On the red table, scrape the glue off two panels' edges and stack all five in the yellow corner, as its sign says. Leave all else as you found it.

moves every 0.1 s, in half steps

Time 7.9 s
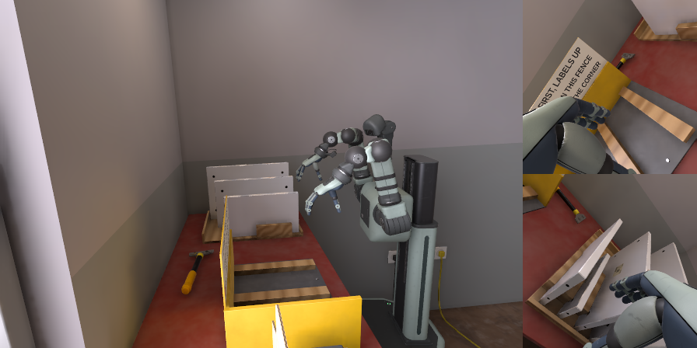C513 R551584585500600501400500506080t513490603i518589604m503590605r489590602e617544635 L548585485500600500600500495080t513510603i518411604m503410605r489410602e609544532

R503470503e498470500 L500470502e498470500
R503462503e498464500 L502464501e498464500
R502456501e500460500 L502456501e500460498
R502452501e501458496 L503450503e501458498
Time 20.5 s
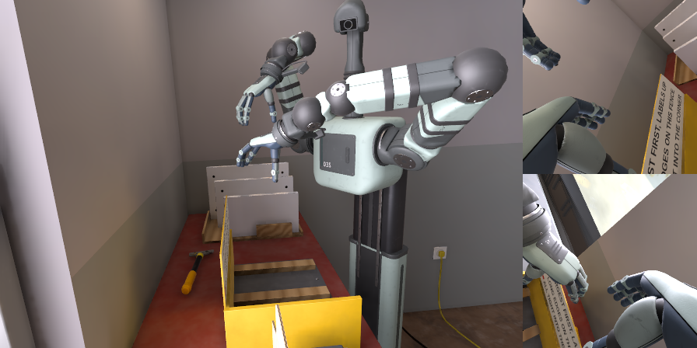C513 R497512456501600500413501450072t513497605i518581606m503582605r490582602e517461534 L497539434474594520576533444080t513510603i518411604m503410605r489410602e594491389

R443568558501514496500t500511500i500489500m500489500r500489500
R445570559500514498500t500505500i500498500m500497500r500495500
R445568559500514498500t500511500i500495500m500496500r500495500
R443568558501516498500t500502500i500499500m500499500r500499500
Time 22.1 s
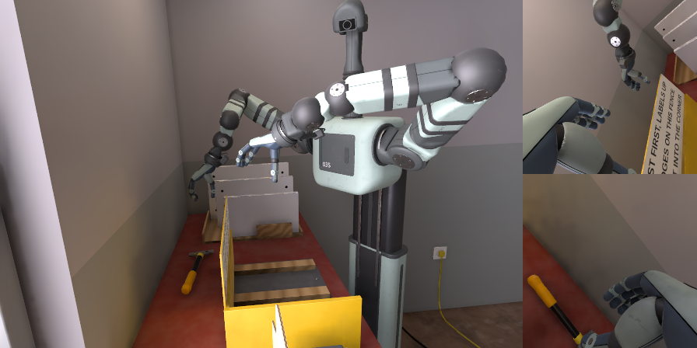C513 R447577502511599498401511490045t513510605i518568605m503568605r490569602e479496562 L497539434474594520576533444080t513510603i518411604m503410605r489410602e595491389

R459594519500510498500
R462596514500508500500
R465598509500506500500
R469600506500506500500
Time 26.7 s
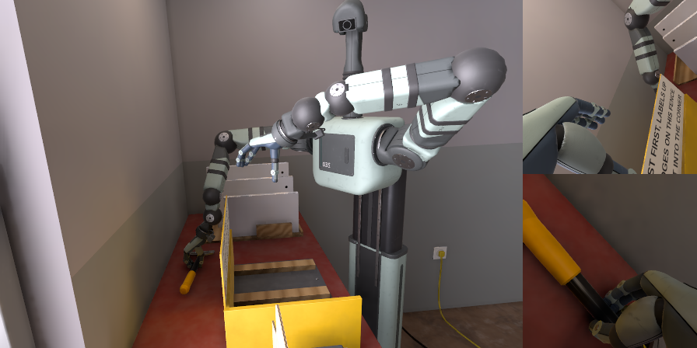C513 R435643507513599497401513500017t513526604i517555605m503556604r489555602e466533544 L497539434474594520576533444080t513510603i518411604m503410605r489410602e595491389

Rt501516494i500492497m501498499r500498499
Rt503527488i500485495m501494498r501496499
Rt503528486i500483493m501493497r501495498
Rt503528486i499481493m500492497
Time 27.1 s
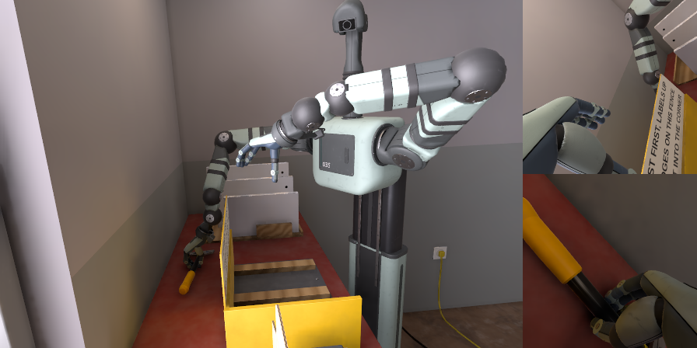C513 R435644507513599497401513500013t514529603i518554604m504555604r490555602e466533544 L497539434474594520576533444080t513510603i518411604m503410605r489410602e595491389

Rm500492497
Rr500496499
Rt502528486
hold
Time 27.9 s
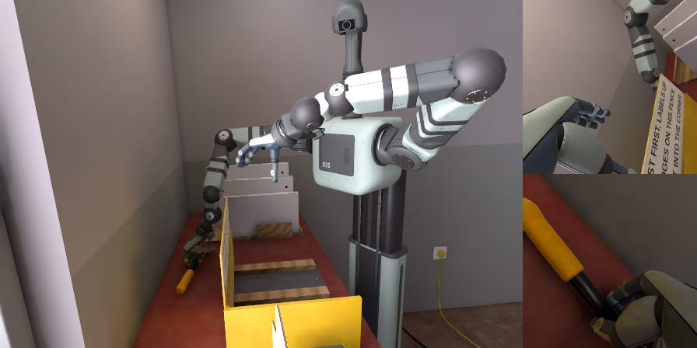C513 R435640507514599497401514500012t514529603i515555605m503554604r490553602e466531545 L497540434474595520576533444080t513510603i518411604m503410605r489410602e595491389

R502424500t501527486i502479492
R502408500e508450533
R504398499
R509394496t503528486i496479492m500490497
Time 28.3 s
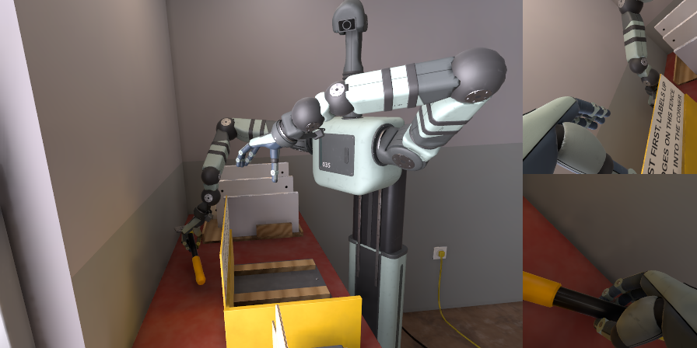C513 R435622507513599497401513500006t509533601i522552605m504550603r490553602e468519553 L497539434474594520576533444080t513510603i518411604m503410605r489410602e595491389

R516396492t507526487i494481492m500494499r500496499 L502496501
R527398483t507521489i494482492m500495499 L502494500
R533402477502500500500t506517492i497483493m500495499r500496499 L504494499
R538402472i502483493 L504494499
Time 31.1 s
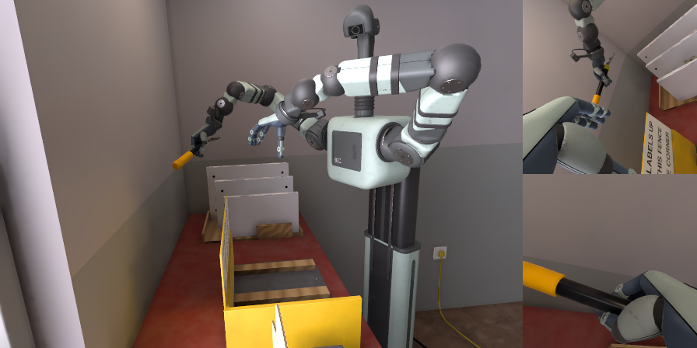C513 R445542534497589455409516538000t512541600i517545604m503543603r490542600e514490595 L505529465479595522566531431080t513510603i518411604m503410605r489410602e595486407

Rt507518491r500499500 B436495431
Rr500498500 B435495430
B437495432
Rt507519490i498480489m501495497 B441496436
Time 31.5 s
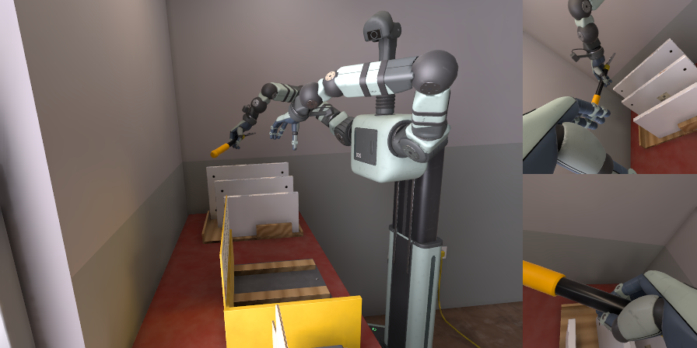C513 R476542579488589457419516556000t512541601i518545604m503543603r490541601e556490624 L520529500484595526550530419080t513510603i518411604m503410605r489410602e596486424

Rr500498499 B447496442
Ri498479489 B455496451
B465496462
B475497473
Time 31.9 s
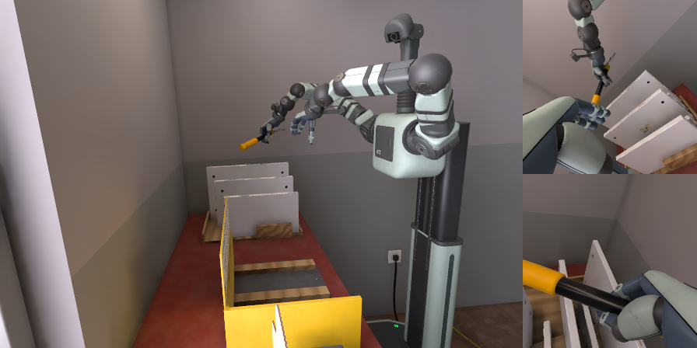C513 R506542608481589459429516568000t513541601i518545604m504543603r490539600e590490639 L537529523488595528537531412080t513510603i518411604m503410605r489410602e599486436

Ri498479488 B487499486
hold
hold
hold
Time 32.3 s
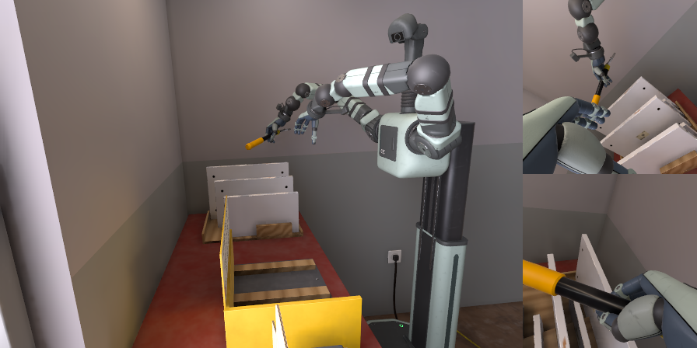C513 R509542611480589460430516570000t512541601i518545604m504543603r490539600e596490641 L539530525489595529535531411080t513510603i518411604m503410605r489410602e600486437

hold
hold
hold
hold
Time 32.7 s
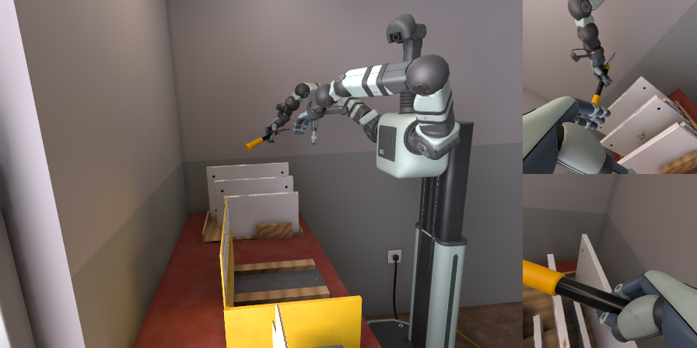C513 R510542612480589460430516570000t512541601i518545604m504543603r490539600e597490641 L540529526489595528535531411080t513510603i518411604m503410605r489410602e600486437

hold
hold
R488500503494506508500 L501500498
R477504508488512518500t507518490i498479488
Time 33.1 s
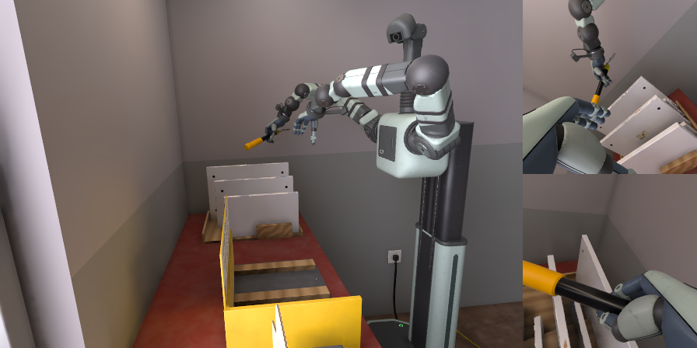C513 R508542612478588459431516571000t512541601i518545604m504543603r490539600e597490642 L539530525489595529535531411080t513510603i518411604m503410605r489410602e600486437

R470506514485516522500 L506496500
R466508513484518525500
R462510512482518525500
R459512510482518525500
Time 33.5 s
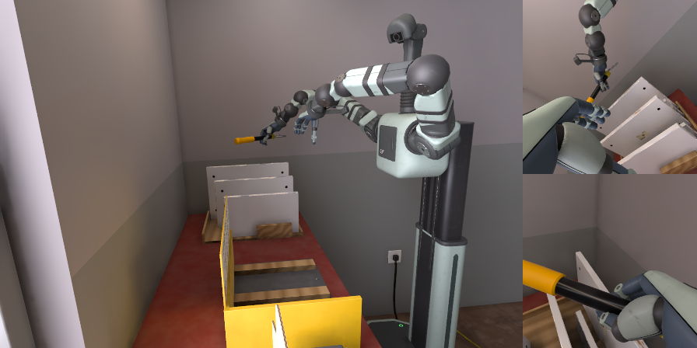C513 R500545614458577452438514577000t513541601i518545604m504543603r490539600e596496646 L539529526489595529535531411080t513510603i518411604m503410605r489410602e601486437

R459510510482520527500
R459508510482520527500
R462508512482518525500
R462510512482518525500
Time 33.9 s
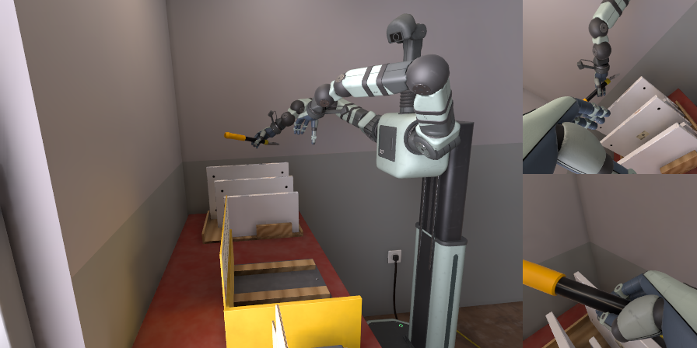C513 R489547617437560451447513584000t513541601i518545604m504542603r490539600e594502647 L539529525489595529535531411080t513510603i518411604m503410605r489410602e601486437

R461510510482518527500t508518491i498478488r501499500
R461510508484518527500
R461512508484518525500
R463514507483518523500
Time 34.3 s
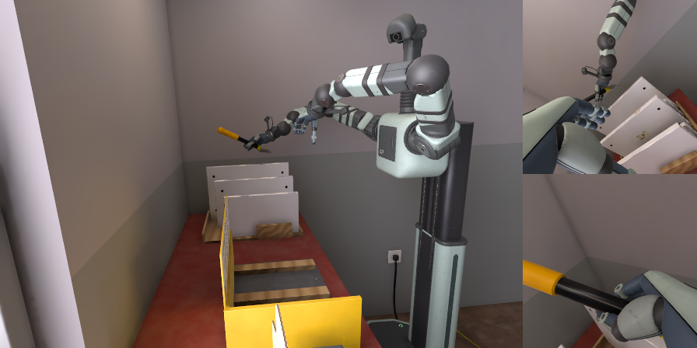C513 R479549619421540454456515589000t513540601i518545604m504542603r491538600e589508647 L539529526489595528535531411080t513510603i518411604m503410605r489410602e601486437

R470526504488514518500
R480540501494510510500
R489546497500506502500
R495542495502504500500
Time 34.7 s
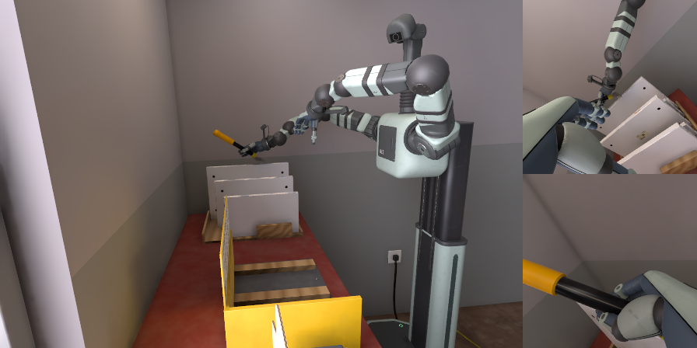C513 R473557620414532459463517591000t513540601i518545604m504542602r491538600e583512643 L539529526489595528535531411080t513510603i518411604m503410605r489410602e601486437

R501524496502502500500
R504506499
hold
Ri498478487
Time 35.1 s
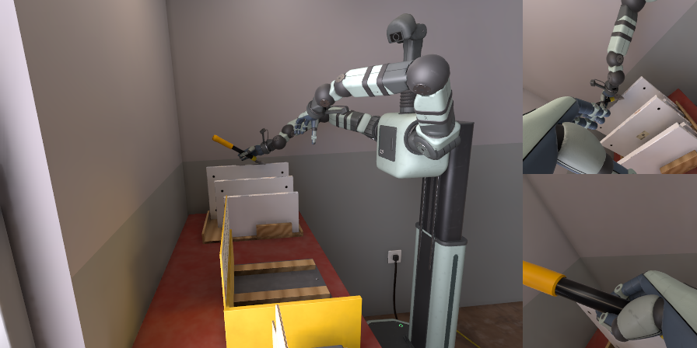C513 R473561620414533460464516592000t513540601i518544604m504542602r491538600e581513642 L539529525489595529535531411080t513510603i518411604m503410605r489410602e601486437

hold
R503500503501502504500
R504502509504504507500
R509502512506504509500
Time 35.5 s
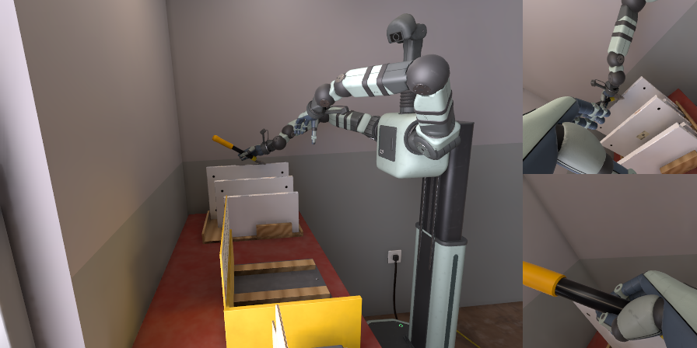C513 R473561621413532462465514592000t513540601i518544604m504542602r491538600e581513642 L539529525489595529535531411080t513510603i518411604m503410605r489410602e601486437

R516504513506504509500
R516502513505504511500
R519504516504502509500
R536504513504502507500
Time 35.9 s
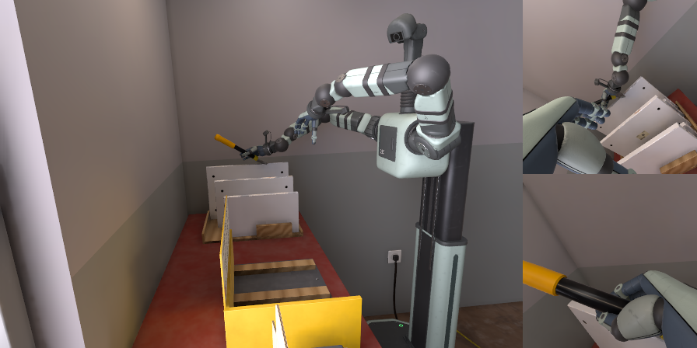C513 R476561624411529465466507594000t513540602i518544604m504541602r491538600e583514644 L539529525489595529535531411080t513510603i518411604m503410605r489410602e601486437

R556504510
R566504506
R564504506
R549502504
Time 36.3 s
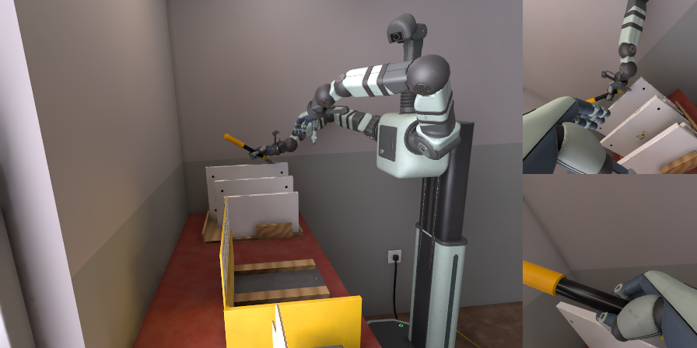C513 R488561625410529467467506594000t513540602i518544604m504541602r491538600e592514651 L540529525489595529535531411080t513510603i518411604m503410605r489410602e600486437

R530502503
R504504499
R483504496
R461502493
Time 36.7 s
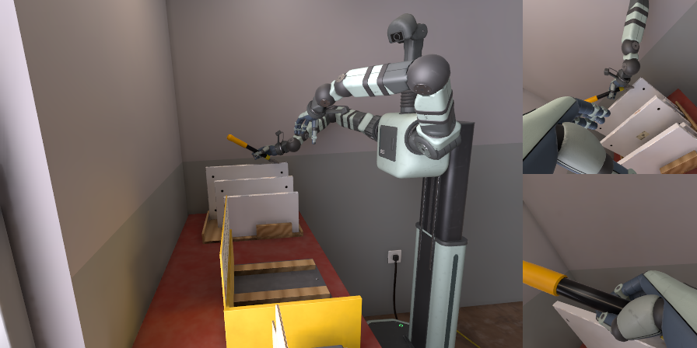C513 R489561626411530467467506594000t513540602i518544604m504541602r491538600e593514652 L540529525489595529535531411080t513510603i518411604m503410605r489410602e600486437

R442500492
R432502491
R432502491
R447502493
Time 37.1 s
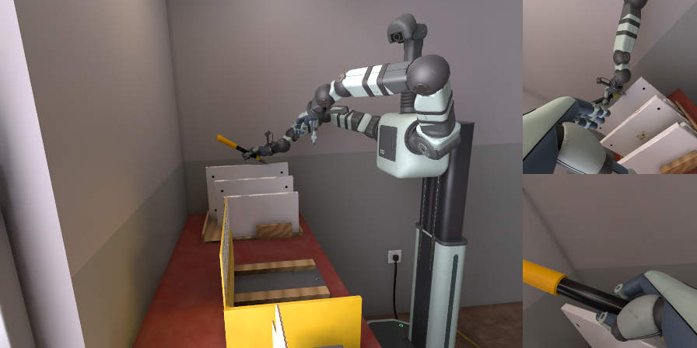C513 R475561624411530467467506594000t513540602i518544604m504541602r491538600e583514644 L539529525489595529535531411080t513510603i518411604m503410605r489410602e600486437

R466502494
R483500498
R496502499
Ri498477487
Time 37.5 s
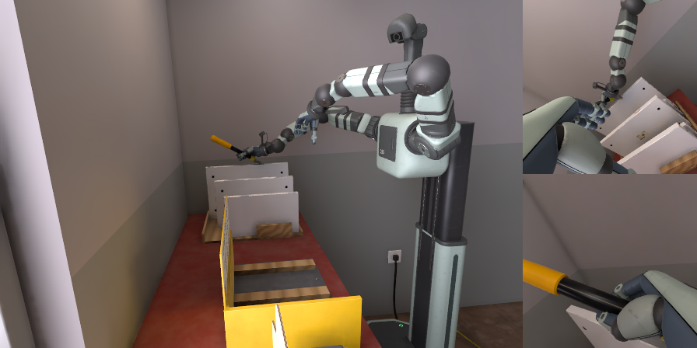C513 R471561624410530467467506594000t513539602i518544604m504541602r491538600e579514640 L540529525489595529535531411080t513510603i518411604m503410605r489410602e600486437

hold
R504502499
R516502500
R533502502
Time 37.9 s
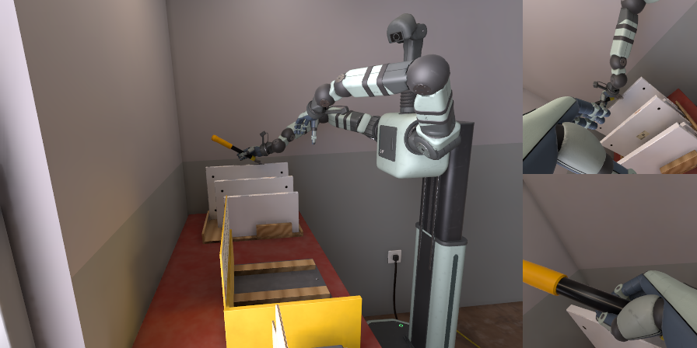C513 R472561624410529467467506594000t513539602i518544604m504541602r491538600e580514641 L539529525489595529535531412080t513510603i518411604m503410605r489410602e600486437

R555504505i498477486
R568504507500500506500
R570502509
R564502506
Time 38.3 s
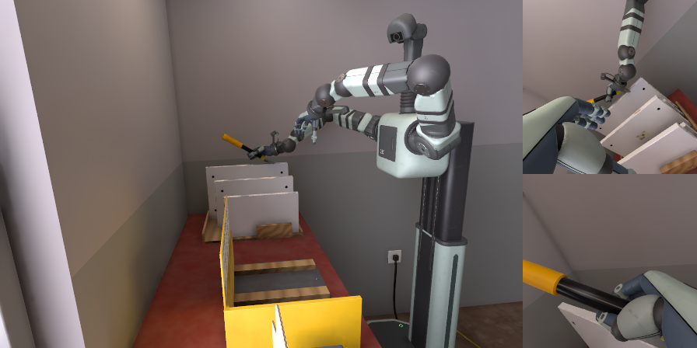C513 R486561625410529467467505594000t513539602i518544604m504541602r491538600e589513648 L540529525489595529535531411080t513510603i518411604m503410605r489410602e601486437

R549504504
R530504503
R506504499
R484504496
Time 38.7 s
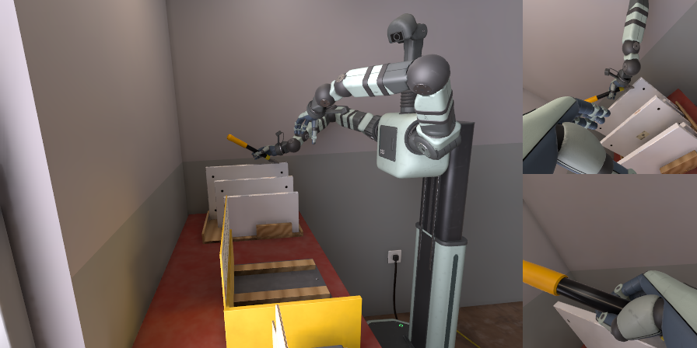C513 R490561625410529467467505594000t513539602i518544604m504541602r491538600e593514652 L540529525489595529535531411080t513510603i518411604m503410605r489410602e600486437

R461502493
R442500492
R432502491
R432502491
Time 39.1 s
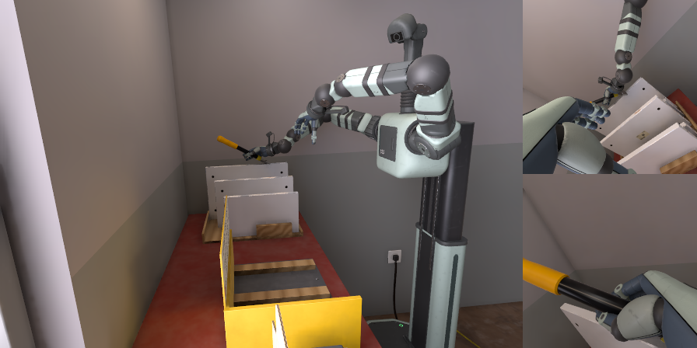C513 R477562624410529467467505594000t513539602i518544604m504541602r491538600e585513645 L539529525489595529535531411080t513510603i518411604m503410605r489410602e600486437

R447498493
R466500496
R485500498
hold
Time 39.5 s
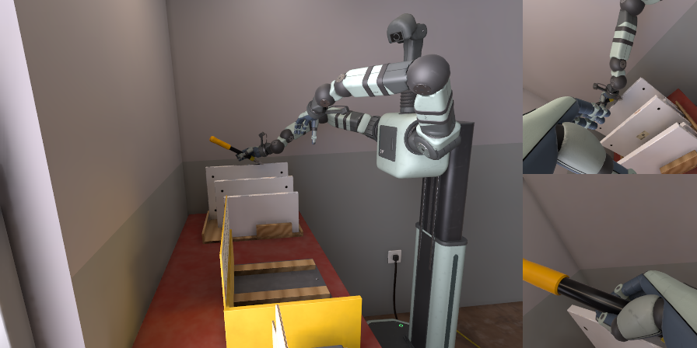C513 R470562624410529467467505594000t513539602i518544604m504541602r491538600e578514640 L540529525489595529535531411080t513510603i518411604m503410605r489410602e601486437

hold
R502500500
R501494498500500502500
R504474491499500504500
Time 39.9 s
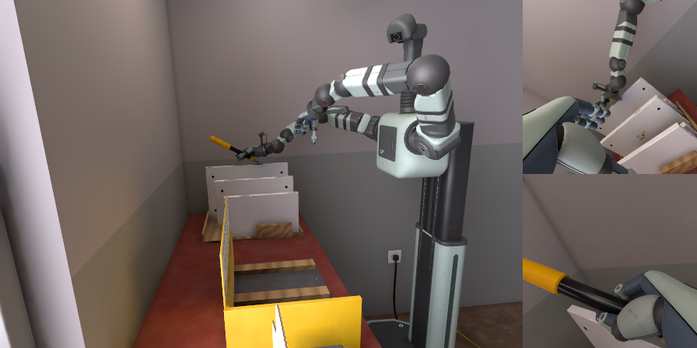C513 R470561623410530467467505594000t513539602i518544604m504541602r491538600e578514639 L539529525489595529535531411080t513510603i518411604m503410605r489410602e600486437

R506458476
R513474445
R519504415500500500500
R519522396
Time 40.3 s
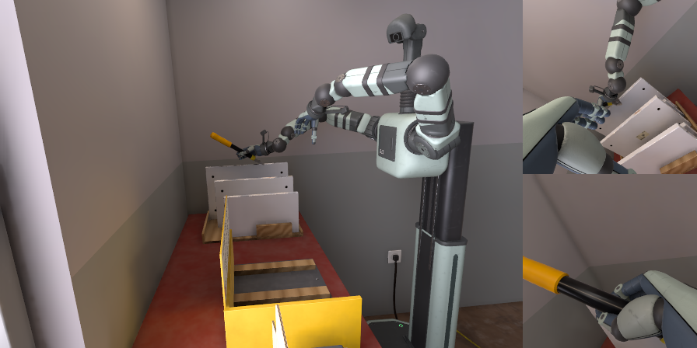C513 R472559610410528466466505594000t513539602i518544604m504541602r491538600e576512636 L540529526489595528535531411080t513510603i518411604m503410605r489410602e601486437

R515526399
R513532420
R510538444
R505542472
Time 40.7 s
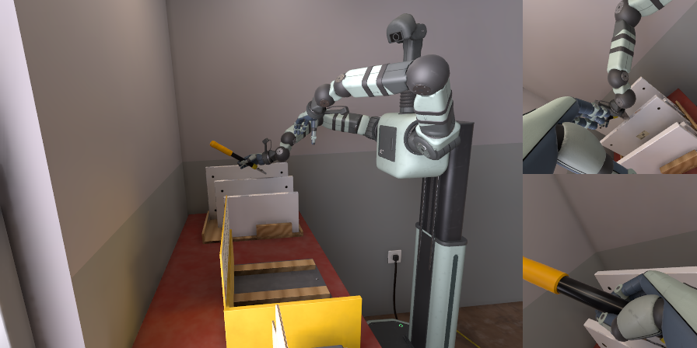C513 R474567594410528466466505594000t513539602i518544604m504541602r491538600e569517628 L539529525489595529535531411080t513510603i518411604m503410605r489410602e601486437

R502542493i498477486
R502526501
R502506501t507520489
R504498499
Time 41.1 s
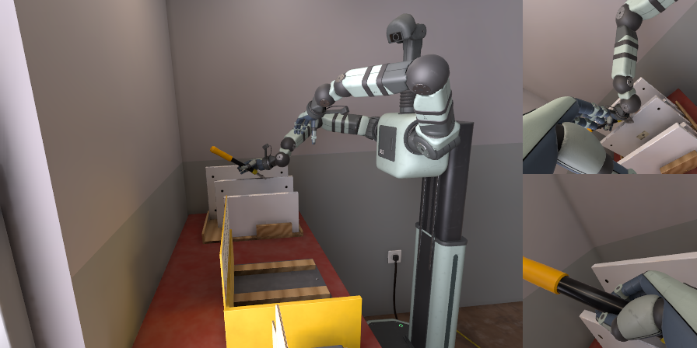C513 R474572594410528466466505594000t513539602i518544604m504541602r491538600e567519625 L539529525489595529535531411080t513510603i518411604m503410605r489410602e601486437

hold
hold
hold
R504500501500502502500
R505502503503502503500
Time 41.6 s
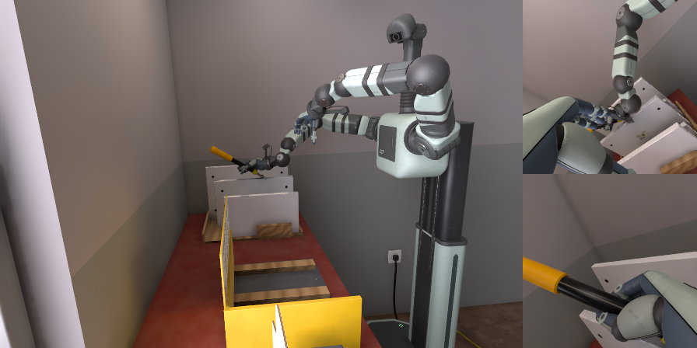C513 R474572594410528467467505594000t513539602i518544604m504541602r491538600e567520625 L539529525489595529535531411080t513510603i518411604m503410605r489410602e601486437

R509504502505502503500
R513504503504504501500
R517504504504504501500
R517502504505502503500
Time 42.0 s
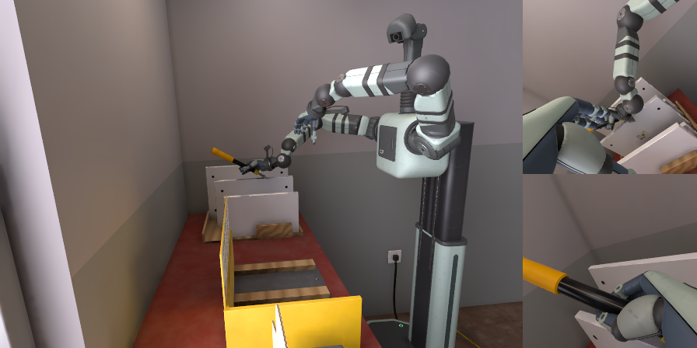C513 R476572595409529470469501595000t513539602i518544604m504541602r491538600e567521626 L539529525489595529535531411080t513510603i518411604m503410605r489410602e601486437

R528502505503502503500
R547502507
R559502505
R561502505t507520490
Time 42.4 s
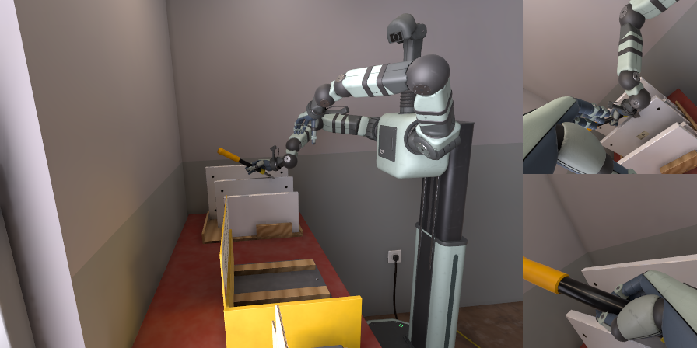C513 R484573596409529471470499595000t513539602i518544604m504541602r491538600e570522631 L539529525489595529535531411080t513510603i518411604m503410605r489410602e601486437

R550502504
R538502503
Rt507521489
R495502497
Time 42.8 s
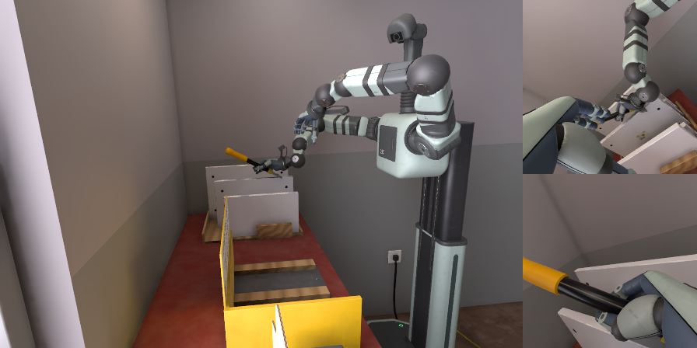C513 R491573597409529471469499595000t513539602i518544604m504541602r491538600e573525635 L539529525489595529535531411080t513510603i518411604m503410605r489410602e600486437

R474502494
R455500493
R442500492
R438500491
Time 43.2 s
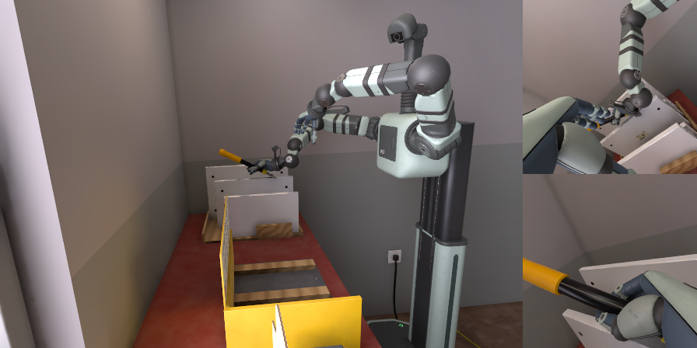C513 R483573596409530471470499595000t513539602i518544604m504541602r491538600e569522629 L540529525489595529535531411080t513510603i518411604m503410605r489410602e600486437

R446500491
R462500495
R487500499
R515502500
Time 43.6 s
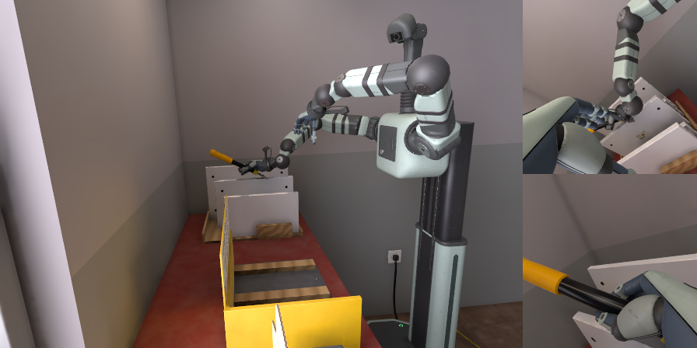C513 R474573595409530471470499595000t513539602i518544604m504541602r491538600e566521624 L539529525489595529535531411080t513510603i518411604m503410605r489410602e600486437

R538502503
R557502504
R564502506
R562504507
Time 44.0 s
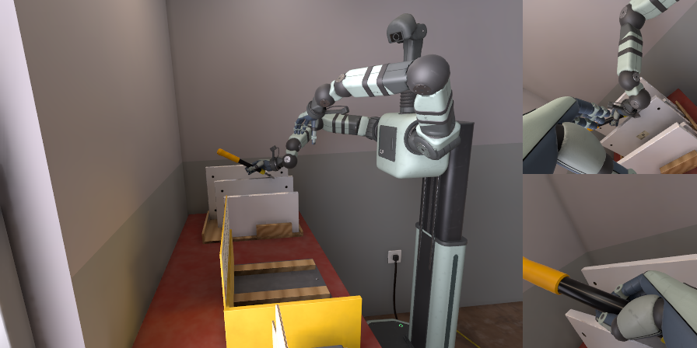C513 R484573596409530471470499595000t513539602i518544604m504541602r491538600e570522630 L539529525489595529535531412080t513510603i518411604m503410605r489410602e601486437

R552504503
R540502502
R518502499
R495502497
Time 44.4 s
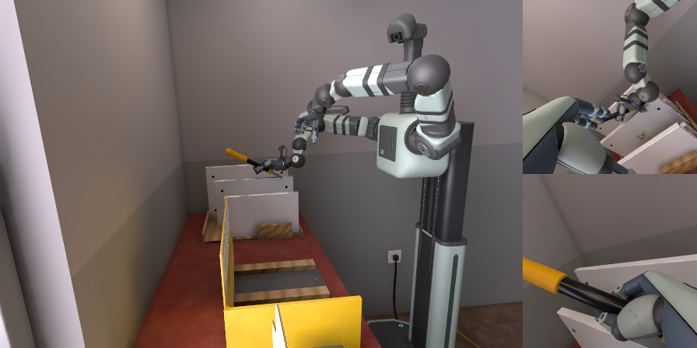C513 R491573597409530471469499595000t513539602i518544604m504541602r491538600e573525635 L539529525489595529535531411080t513510603i518411604m503410605r489410602e600486437

R474502494
R454500491
R442500490
R433502490
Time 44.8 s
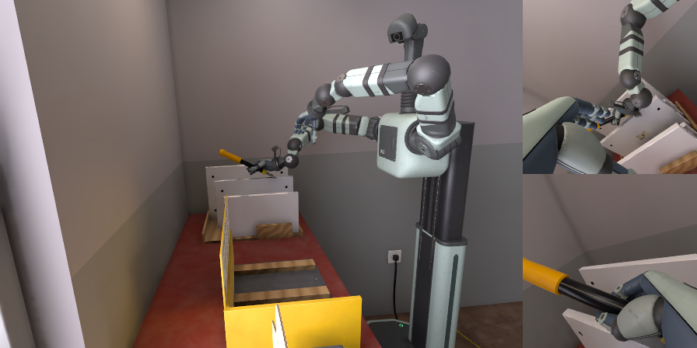C513 R483573596409530471470499595000t513539602i518544604m504541602r491538600e569522629 L540529525489595529535531411080t513510603i518411604m503410605r489410602e600486437

R440500493
R457500494
R477500498
R491500498
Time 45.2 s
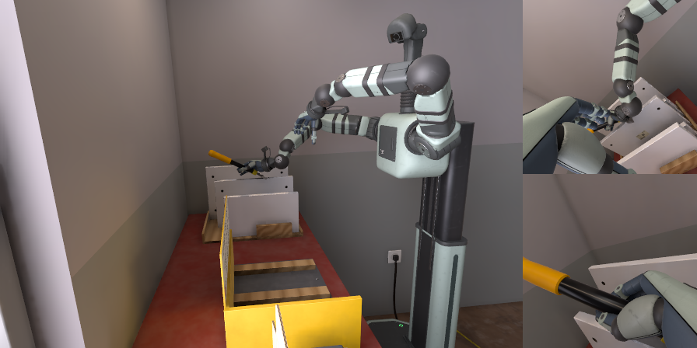C513 R473573595409530471470499595000t513539602i518544604m504541602r491538600e566522623 L539529525489595529535531411080t513510603i518411604m503410605r489410602e600486437

hold
hold
hold
R502470500
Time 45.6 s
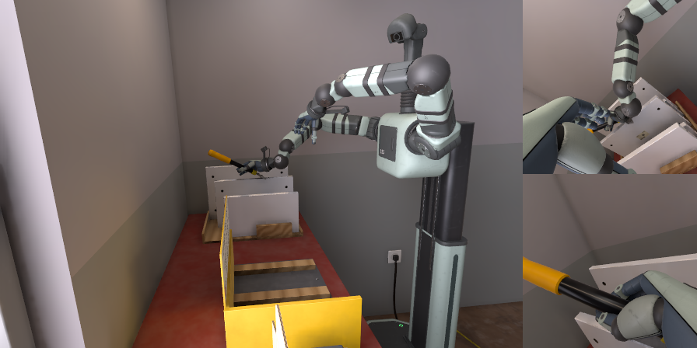C513 R472573595409530471470499595000t513539602i518544604m504541602r491538600e565522623 L539529525489595529535531411080t513510603i518411604m503410605r489410602e601486437

R502438500
R509414504500496500500
R520410507502494493500
R532434512504490484500
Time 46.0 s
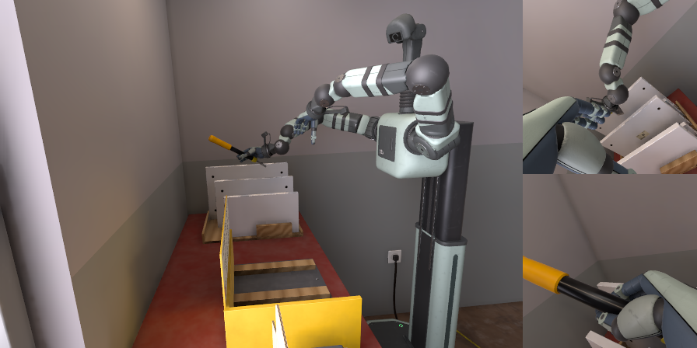C513 R474556596411533469467500594000t513539602i518544604m504541602r491538600e570514628 L539529525489595529535531411080t513510603i518411604m503410605r489410602e601486437

R541468516506484476500
R544488520507482471500
R545494522507484469500
R544494520509484471500
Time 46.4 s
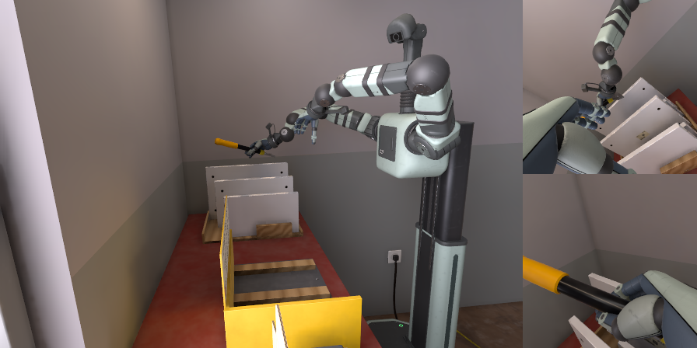C513 R484555600425553461456504590000t513539602i518544604m504541602r491538600e578508636 L539529525489595529535531411080t513510603i518411604m503410605r489410602e601486437

R544494518509484471500
R546494517509482471500
R544492518509482471500
R544494518511484472500
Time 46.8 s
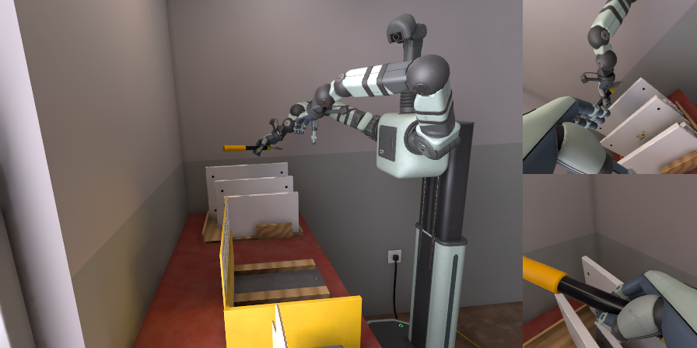C513 R494554604444571457446508583000t513539602i518544604m504541602r491538600e585505642 L539529525489595529535531411080t513510603i518411604m503410605r489410602e601486437

R544494518511484472500
R541496516511484472500
R539494515512484474500
R534494512511486477500
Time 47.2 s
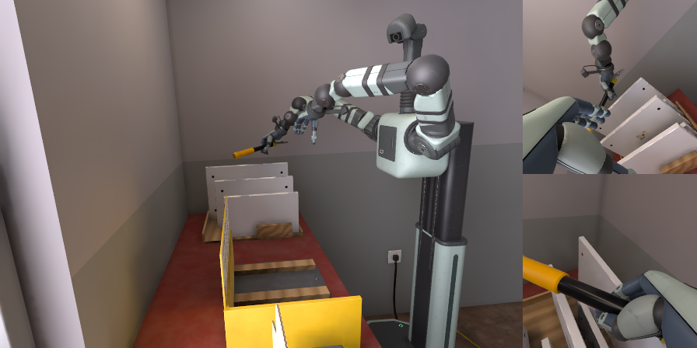C513 R503554607465584458438513577000t513539602i518544604m504540602r491538600e589502644 L539529525489595529535531411080t513510603i518411604m503410605r489410602e601486437

R527496510508490483500
R516496504504494491500
Rm500497499
hold
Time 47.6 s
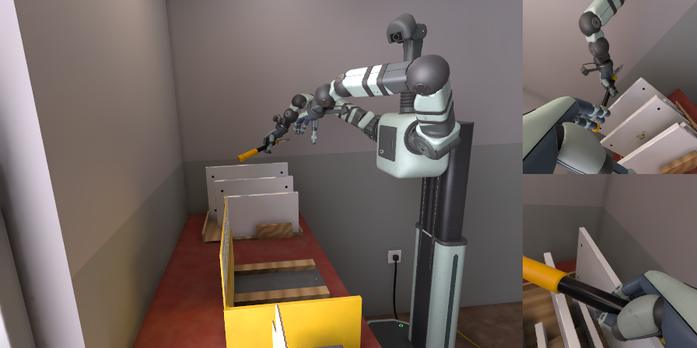C513 R505554609473587459436516575000t513539602i518544604m504540602r491538600e590500643 L539529525489595529535531411080t513510603i518411604m503410605r489410602e601486437

hold
B502500502
Rm500497498 B508501509
B516502520
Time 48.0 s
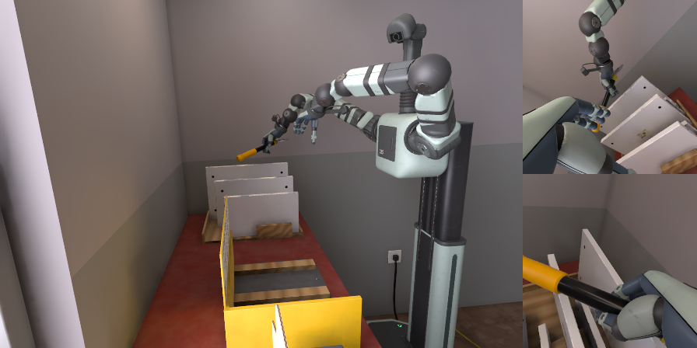C513 R503554606473587458435515574000t513539602i518544604m504540602r491538600e587500642 L538529524488595528536531412080t513510603i518411604m503410605r489410602e600486437

B524504530
B531505539
B538506547
B543507554
